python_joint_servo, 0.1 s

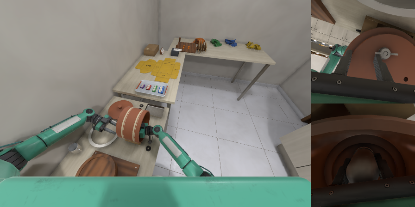R joints 11 0 -38 80 83 -42 121, 499 183 80, 19 96 -19, -90 25 37, 49. L joints 32 54 -56 80 129 -79 82, 479 275 107, -29 -86 -42, 96 -25 -15, 46. Torso joints 700. Base. Head 0 48. Camera 133 2 769, 67 0 -75, 0 -100 0
right.servo_j([0.194, 0.007, -0.665, 1.394, 1.445, -0.740, 2.119])
right.gripper.move(0.049)
left.servo_j([0.565, 0.941, -0.983, 1.403, 2.249, -1.375, 1.432])
left.gripper.move(0.046)
torso.move(0.700)
base.move(0.000, 0.000, 0.000)
head.move(0.000, 0.838)

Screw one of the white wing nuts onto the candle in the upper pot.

right.servo_j([0.194, 0.005, -0.664, 1.393, 1.448, -0.739, 2.117])
right.gripper.move(0.039)
left.servo_j([0.573, 0.917, -1.007, 1.360, 2.244, -1.406, 1.475])
